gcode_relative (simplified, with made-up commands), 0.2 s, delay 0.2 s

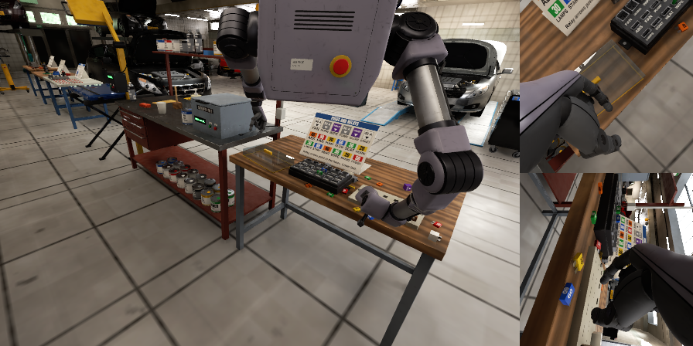R 202 -316 63, 49 -64 -59, 84 52 14, 24, tips 15 20 124, 23 73 125, 5 43 74, -11 40 66, -27 38 59. L 598 259 217, -46 34 -82, -51 65 56, 24, tips 15 -20 124, 23 -73 125, 5 -44 74, -11 -40 66, -27 -38 59. Base. Camera -712 34 631, 88 13 -46, 16 -99 4

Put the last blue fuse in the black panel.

T1 G91 G1 X-0.6 Y-0.3 Z-16.5 A-0.1 B0.0 C0.1 S23.5
T2 G91 G1 X0.0 Y0.0 Z0.0 A0.0 B0.0 C0.0 S23.6
